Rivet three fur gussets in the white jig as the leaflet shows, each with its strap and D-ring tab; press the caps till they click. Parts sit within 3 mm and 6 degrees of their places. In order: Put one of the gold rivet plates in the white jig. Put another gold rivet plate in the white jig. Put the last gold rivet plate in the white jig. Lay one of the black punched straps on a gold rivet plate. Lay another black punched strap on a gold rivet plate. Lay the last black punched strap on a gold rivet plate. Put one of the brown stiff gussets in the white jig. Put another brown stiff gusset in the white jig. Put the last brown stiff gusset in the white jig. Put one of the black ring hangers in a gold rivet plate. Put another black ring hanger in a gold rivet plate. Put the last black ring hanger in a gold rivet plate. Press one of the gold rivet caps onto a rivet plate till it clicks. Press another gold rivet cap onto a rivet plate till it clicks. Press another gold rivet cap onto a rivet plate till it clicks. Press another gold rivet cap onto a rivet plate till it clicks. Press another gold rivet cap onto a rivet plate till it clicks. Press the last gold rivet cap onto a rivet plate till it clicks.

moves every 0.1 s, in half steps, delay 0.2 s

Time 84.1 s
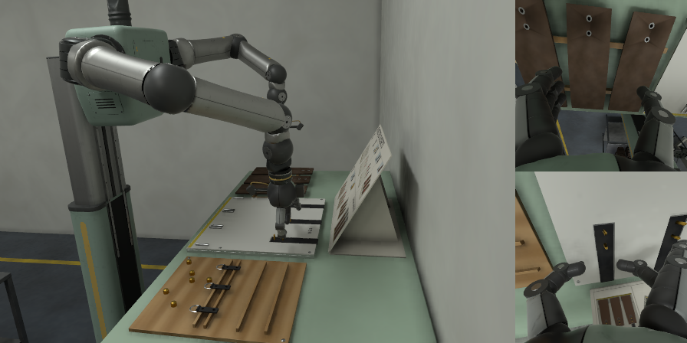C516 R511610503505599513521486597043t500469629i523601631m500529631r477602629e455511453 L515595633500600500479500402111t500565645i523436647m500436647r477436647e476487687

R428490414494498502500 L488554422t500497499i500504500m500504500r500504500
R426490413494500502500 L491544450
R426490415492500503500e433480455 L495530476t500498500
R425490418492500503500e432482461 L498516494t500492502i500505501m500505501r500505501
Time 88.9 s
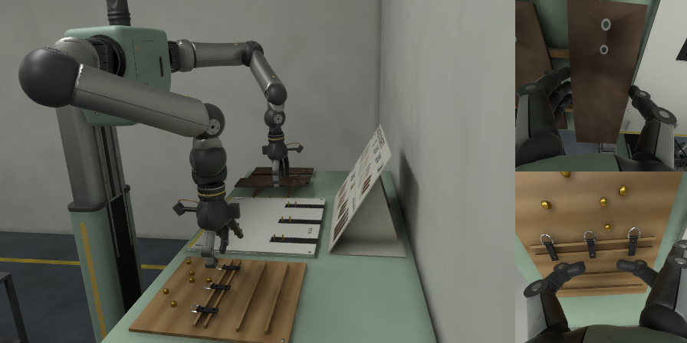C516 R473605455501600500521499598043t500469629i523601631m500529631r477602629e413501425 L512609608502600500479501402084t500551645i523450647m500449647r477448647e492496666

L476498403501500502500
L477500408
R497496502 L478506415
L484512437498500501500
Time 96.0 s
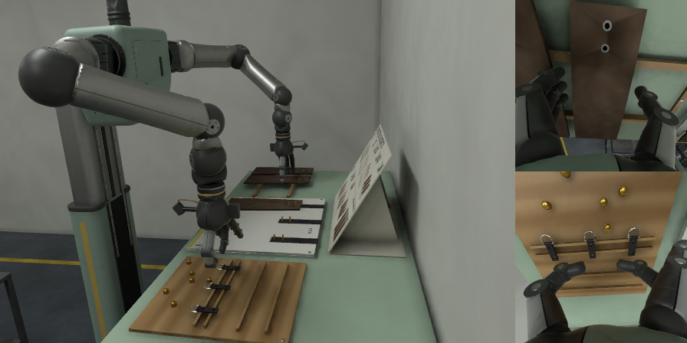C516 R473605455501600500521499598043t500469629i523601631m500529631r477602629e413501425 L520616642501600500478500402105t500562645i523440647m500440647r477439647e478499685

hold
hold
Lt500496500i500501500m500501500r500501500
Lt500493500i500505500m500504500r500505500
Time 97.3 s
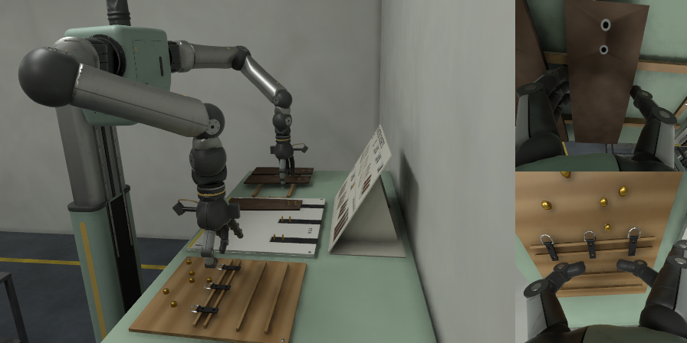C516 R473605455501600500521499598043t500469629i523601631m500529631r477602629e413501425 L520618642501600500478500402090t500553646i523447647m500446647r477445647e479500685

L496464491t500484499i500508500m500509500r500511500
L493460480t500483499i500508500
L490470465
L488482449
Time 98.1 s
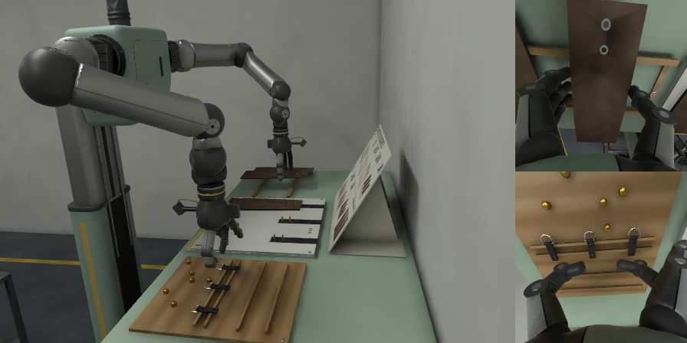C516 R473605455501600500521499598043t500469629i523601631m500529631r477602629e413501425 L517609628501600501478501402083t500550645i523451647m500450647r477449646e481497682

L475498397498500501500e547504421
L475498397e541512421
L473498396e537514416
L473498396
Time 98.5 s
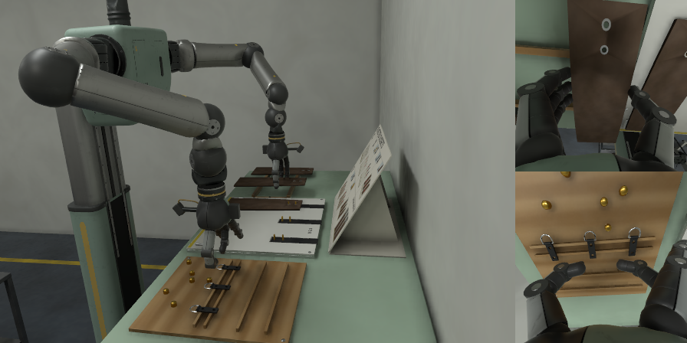C516 R473605455501600500521499598043t500469629i523601631m500529631r477602629e413501425 L512609605500600500478500402083t500550645i523451647m500450647r477449646e492498667

L475498397t500487500m500507500r500509501
L473498396501500502500i500506500
L475496394m500506500r500508500
L473498396t500488500r500508500
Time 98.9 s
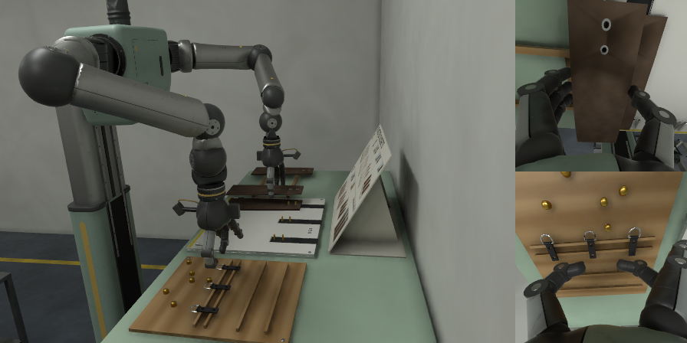C516 R473605455501600500521499598043t500469629i523601631m500529631r477602629e413500425 L506609579500600501478500402083t500551645i523451647m500450647r477449647e500501643

L473498396
L476498399
L475502402
L477506418
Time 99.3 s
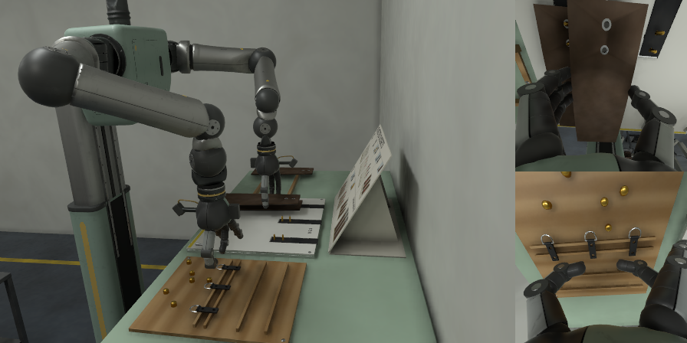C516 R473605455501600500521499598043t500469629i523601631m500529631r477602629e413500425 L501609555499600501478501402083t500551645i523451647m500450647r477449647e502504621

L485514449
L494520482
L500516500
L500504503
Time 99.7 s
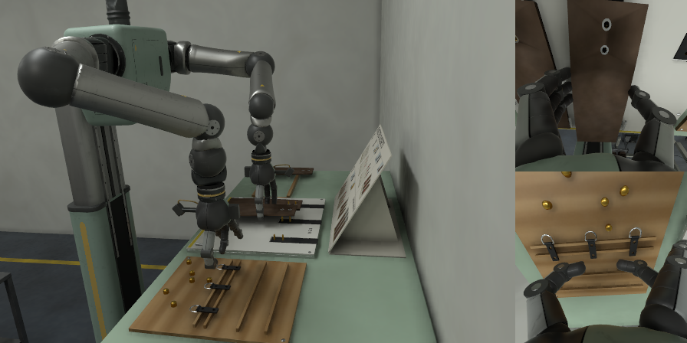C516 R473605455501600501521499598043t500469629i523601631m500529631r477602629e413500425 L498611543499600501478501402083t500551645i523451647m500450647r477449647e500507609

hold
hold
L497500500498502501500
L496502501
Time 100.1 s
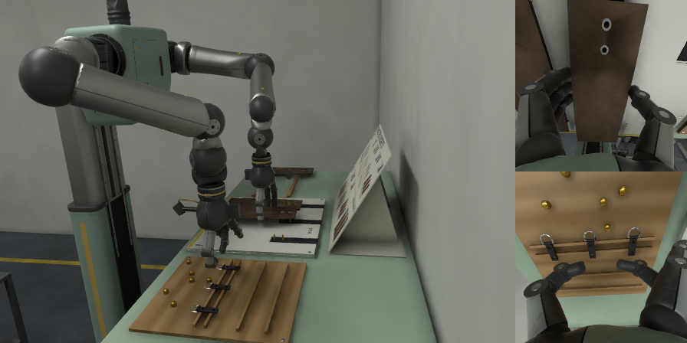C516 R473605455501600500521499598043t500469629i523601631m500529631r477602629e413500425 L498613543499600501478501402083t500551645i523451647m500450647r477449647e500508609

L497504502497500500500
L498504501
L498506504
L497508502
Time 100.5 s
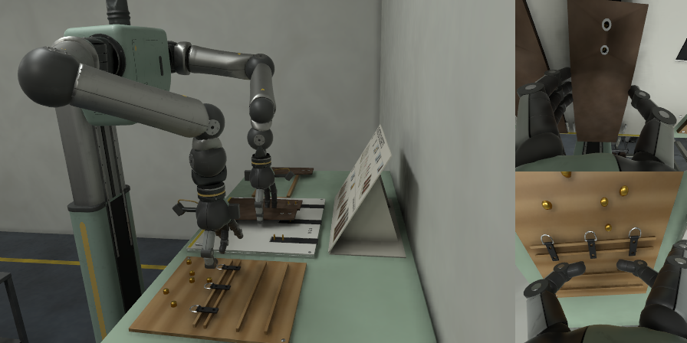C516 R473605455501600501521499598043t500469629i523601631m500529631r477602629e413500425 L497614543499600499478499403083t500551645i523451647m500450647r477449647e500509609

L497512502
L498510501
L500504503
hold
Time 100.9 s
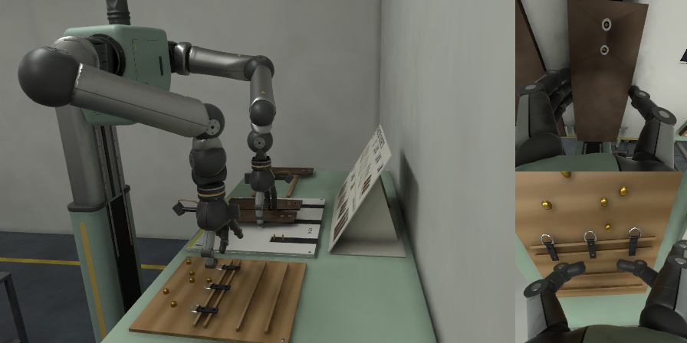C516 R473605455501600501521499598043t500469629i523601631m500529631r477602629e413500425 L497616543499600499478499403083t500551645i523451647m500450647r477449647e499511609

L497498502
hold
hold
hold
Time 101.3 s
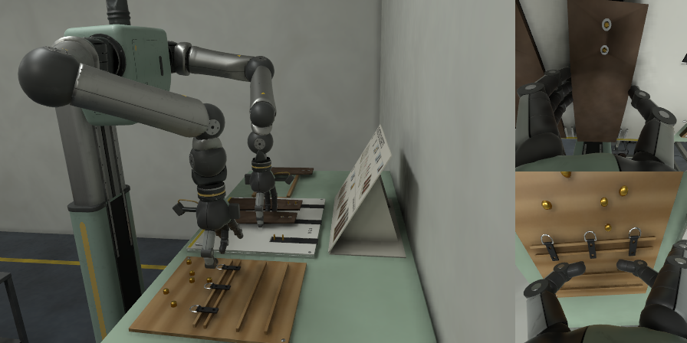C516 R473605455501600501521499598043t500469629i523601631m500529631r477602629e413500425 L497616543499600499478499403083t500551645i523451647m500450647r477449647e499511609

L498498504
hold
hold
hold
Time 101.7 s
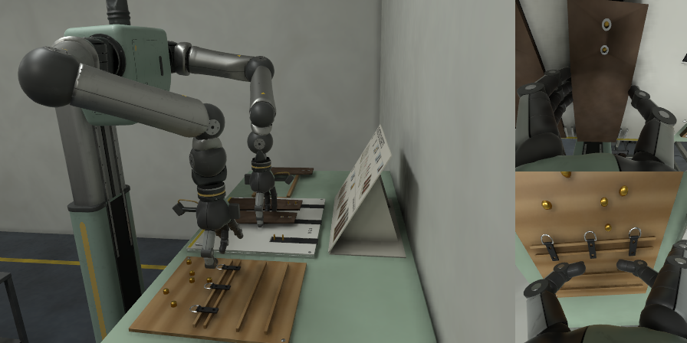C516 R473605455501600501521499598043t500469629i523601631m500529631r477602629e413500425 L497616543499600499478499403083t500551645i523451647m500450647r477449647e499511609

Lt500494500i500503500m500503500r500504500
Lt500501500i500500501m500500501r500500501
Li500499500m500499500r500499500
hold
Lt500500501i500499500m500499500r500499500
Lt500501500i500499500m500499500
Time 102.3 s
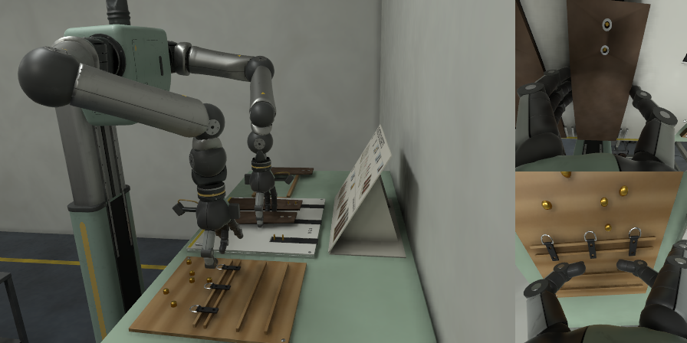C516 R473605455501600501521499598043t500469629i523601631m500529631r477602629e413500425 L497616543499600499478499403087t500553645i523450647m500448647r477447647e499511609

Lt500504500i500495500m500495500r500496500
Lt500508500i500490500m500491500r500491500
Lt500510499
Lt500506499i500495499m500496499r500496499
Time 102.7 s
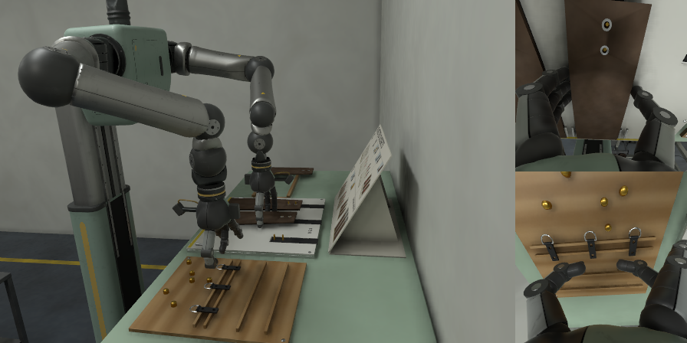C516 R473605455501600501521499598043t500469629i523601631m500529631r477602629e413500425 L497616543499600499478499403094t500556645i523446647m500445647r477444647e499511609

Lt500502500r500500499
hold
L500492503
L500480503
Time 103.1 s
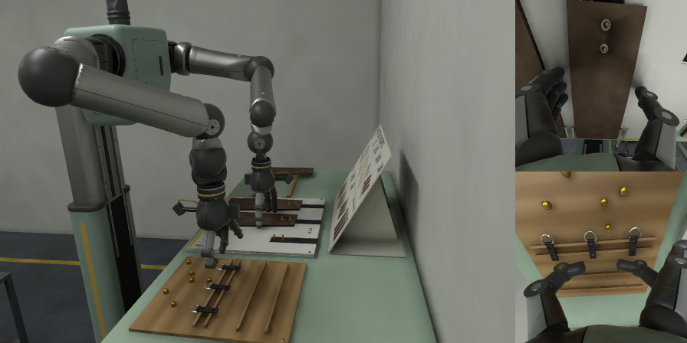C516 R473605455501600501521499598043t500469629i523601631m500529631r477602629e413500425 L497616543499600499478499403105t500563645i523439646m500439646r477439646e499511609

L501468514
L505462534
L512468561e512472551
L516484583
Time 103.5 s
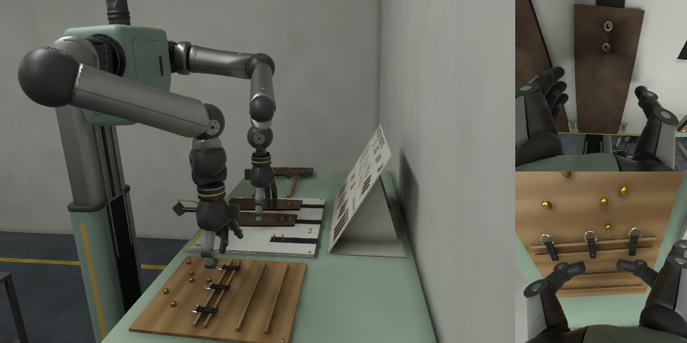C516 R473605455501600501521499598043t500469629i523601631m500529631r477602629e413500425 L498612545499600499478499403106t500563645i523439646m500439646r477439646e500508611

L519494597
L522498605
L523500607
L521498603
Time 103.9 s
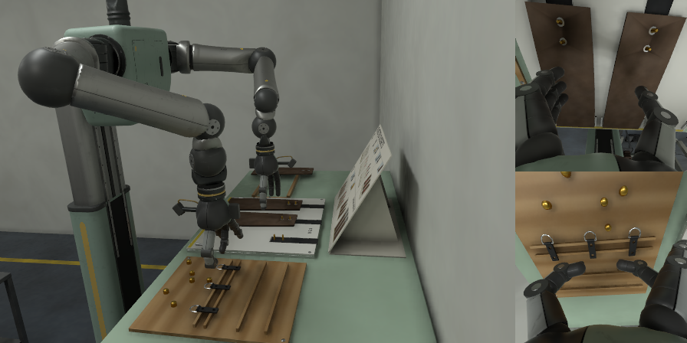C516 R473605455501600501521499598043t500469629i523601631m500529631r477602629e413501425 L502609563500600499478499403106t500563645i523439646m500439646r477439646e502504626

L521498606502500499500
L522500605
L523500607
L521500603e471484578
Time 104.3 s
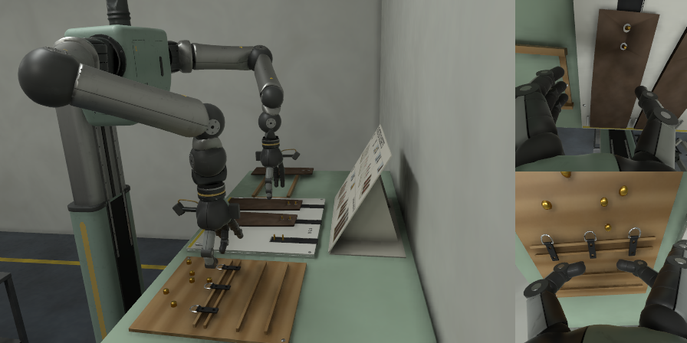C516 R473605455501600501521499598043t500469629i523601631m500529631r477602629e413501425 L507609585500600500477500403106t500563645i523439646m500439646r477439646e499501647

L522498608
L522498605
L522498605
L521500606
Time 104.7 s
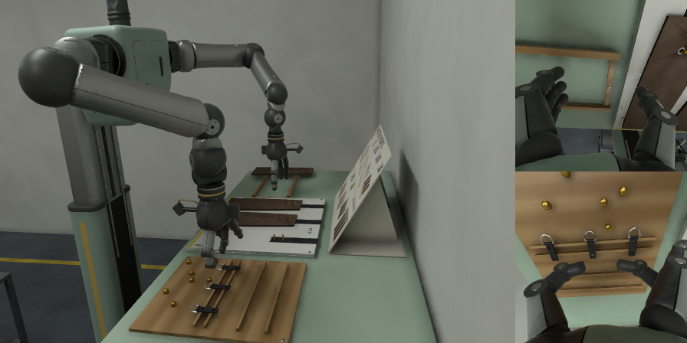C516 R473605455501600501521499598043t500469629i523601631m500529631r477602629e413501425 L512609608500600500478500403106t500563645i523439646m500439646r477439646e492498666

L521500603
L523500602
L522498605500498497500
L522498605e461490541
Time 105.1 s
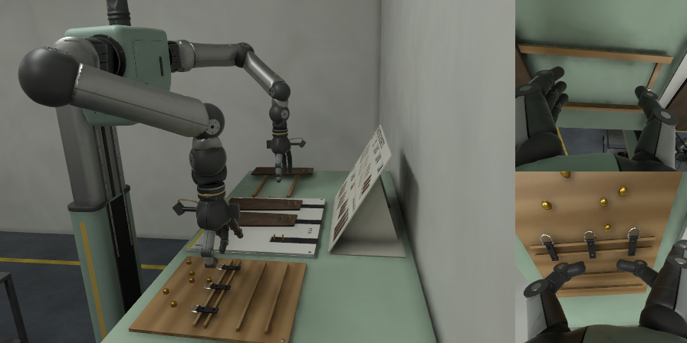C516 R473605455501600500521499598043t500469629i523601631m500529631r477602629e413501425 L517609631500600500477500403106t500563645i523439646m500439646r477439646e482497681

L522500605
L522498605
L520500599
L520502595
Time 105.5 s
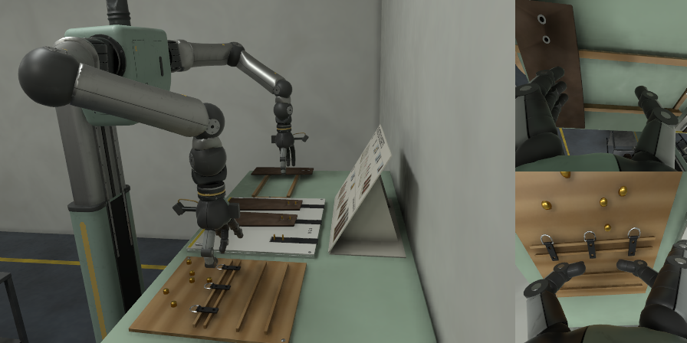C516 R473605455501600500521499598043t500469629i523601631m500529631r477602629e413501425 L522609653501600499478500402106t500563645i523439646m500439646r477439646e473495690

L515506571
L507512540502500499500
L500512517
hold
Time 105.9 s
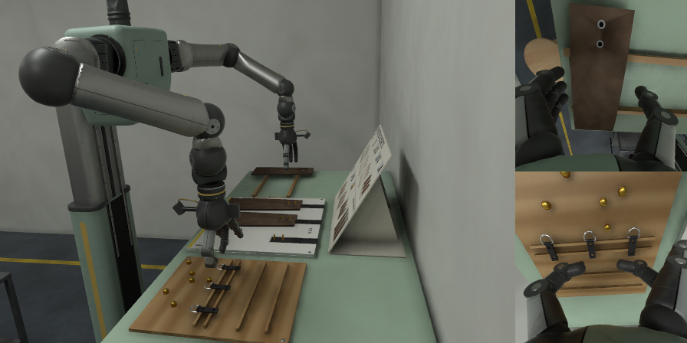C516 R473605455501600500521499598043t500469629i523601631m500529631r477602629e413501425 L526610671501600499478500402106t500563645i523439646m500439646r477439646e468496695

L500498500
hold
hold
hold
hold
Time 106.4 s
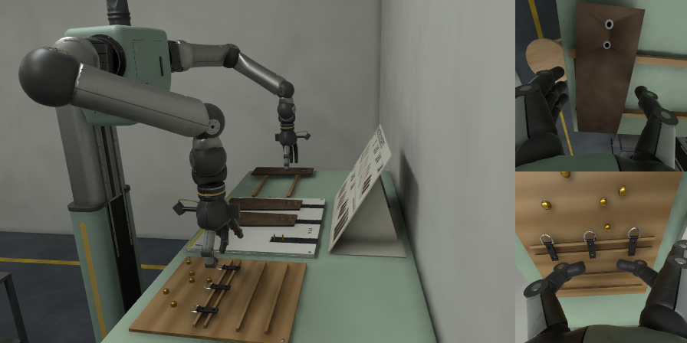C516 R473605455501600500521499598043t500469629i523601631m500529631r477602629e413501425 L526612673501600500478500402106t500563645i523439646m500439646r477439646e468497694

L498498497
hold
hold
L499498498
hold
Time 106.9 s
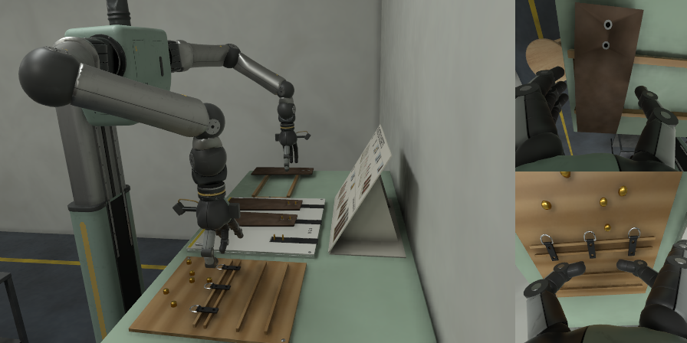C516 R473605455501600500521499598043t500469629i523601631m500529631r477602629e413501425 L526611672501600500478500402106t500563645i523439646m500439646r477439646e468497694

L497502500
L499512498
L500522497
L500526497
L500526500
L498514501
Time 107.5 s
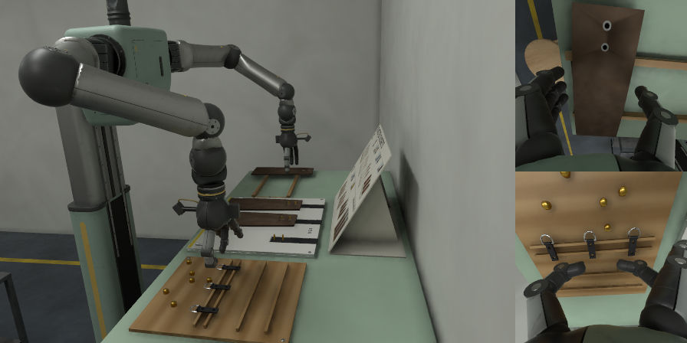C516 R473605455501600500521499598043t500469629i523601631m500529631r477602629e413501425 L527614672501600500478500402106t500563645i523439646m500439646r477439646e469498693

hold
hold
L497498500
hold
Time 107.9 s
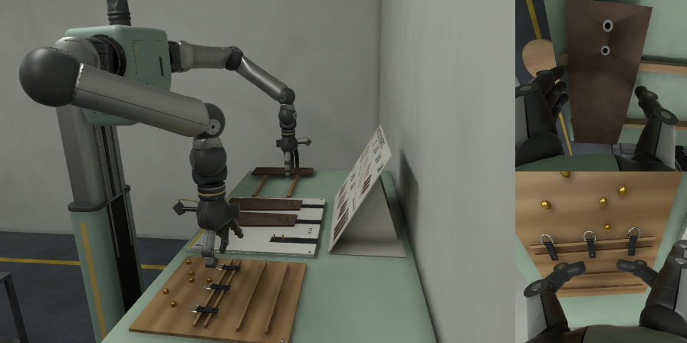C516 R473605455501600500521499598043t500469629i523601631m500529631r477602629e413501425 L527618672501600500478500402106t500563645i523439646m500439646r477439646e471499692

Lt500496499i500505500m500505500r500505500
Lt500492499i500508500m500508500r500508500
Lt500490500i500511501m500511501r500511501
Lt500491500i500506500m500506500r500506500
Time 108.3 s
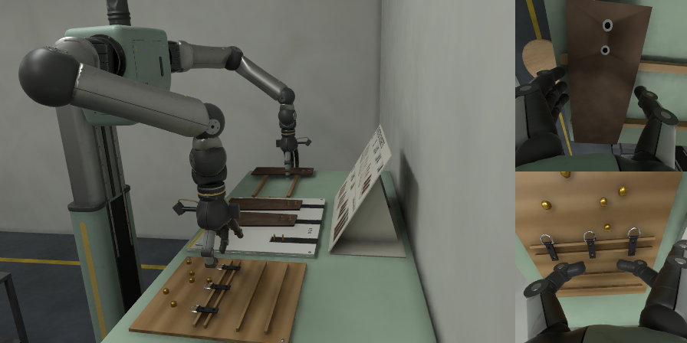C516 R473605455501600500521499598043t500469629i523601631m500529631r477602629e413501425 L527618672501600500478500402101t500561645i523442646m500442646r477442646e471499692

Lt500504500i500506500m500501500r500501500
Lt500497501i500502500m500503500r500504500
Lt500490502i500504501m500506501r500507501
Lt500482501i500506501m500509501r500509501
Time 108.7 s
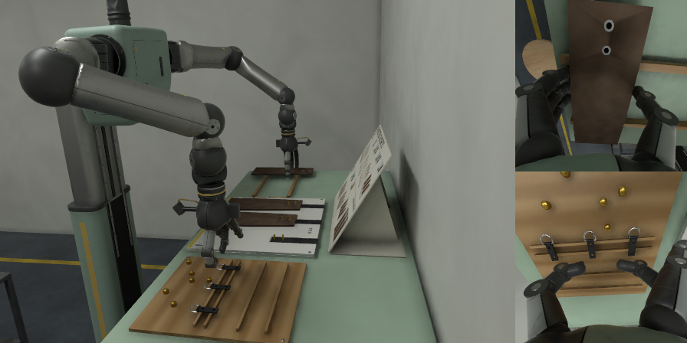C516 R473605455501600500521499598043t500469629i523601631m500529631r477602629e413501425 L527618672501600500478500402094t500559645i523449646m500447646r477446646e471499692

L498492501
L498480501t500482500i500509500m500511500r500511500
L498468494i500510500m500512500r500512500
L494460485t500483500r500512500
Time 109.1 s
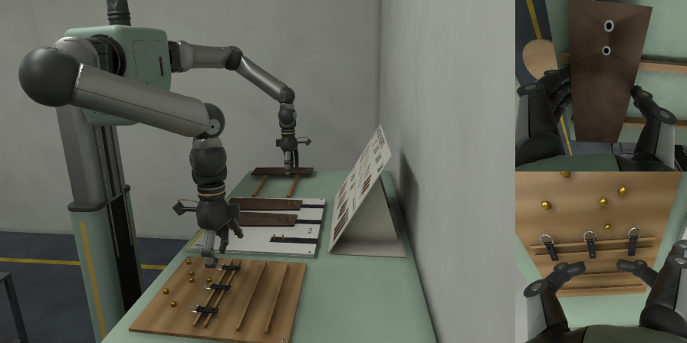C516 R473605455501600500521499598043t500469629i523601631m500529631r477602629e413501425 L527616672501600500478500402087t500554646i523451647m500449647r477448647e470499693

L490464470
L488476457e510486493
L484488437
L480496418
